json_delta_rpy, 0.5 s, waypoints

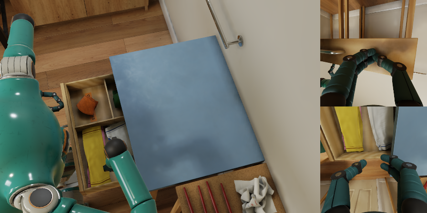R 332 -110 821, 1 0 -100, 100 1 1, 32, tips 0 -25 145, 12 24 146, -12 24 147. L 139 273 689, 88 -33 -34, 35 94 0, 0, tips 0 5 144, 12 -3 146, -12 -4 146. Base. Camera 324 -468 2180, 15 38 -91, 96 -26 5

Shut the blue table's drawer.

{"right": {"position": {"x": -0.6, "y": 0.8, "z": -0.4}, "thumb": {"thumb_x": 0.0, "thumb_y": -0.8, "thumb_z": -0.5}, "index": {"index_x": 0.0, "index_y": 0.8, "index_z": -0.3}, "middle": {"middle_x": 0.0, "middle_y": 1.0, "middle_z": -0.1}}, "left": {"position": {"x": 28.5, "y": 0.7, "z": 0.0}, "rotation": {"roll": 0.2, "pitch": -0.2, "yaw": -0.1}, "thumb": {"thumb_x": 0.0, "thumb_y": -10.3, "thumb_z": -5.0}, "index": {"index_x": 0.0, "index_y": 8.9, "index_z": -4.0}, "middle": {"middle_x": 0.0, "middle_y": 7.2, "middle_z": -3.4}}, "base": {"forward": 0.0, "left": -0.1, "turn_left": 0.0}}
